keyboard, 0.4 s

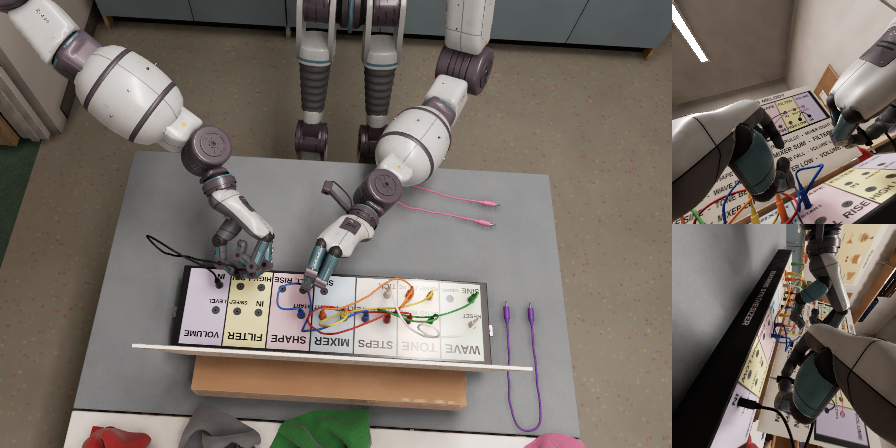R -163 1069 390, -24 48 -84, 95 -7 -31, 0, tips 25 42 133, 27 67 136, 9 56 79. L -25 1045 358, -46 46 -76, 14 88 45, 7, tips 24 -39 133, 26 -78 135, 9 -54 93. Base. Camera 1194, 2 90 43, 100 -3 0

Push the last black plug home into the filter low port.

R> f18 s1 thumb -1 -5 3 index -1 5 3 middle 0 0 -1
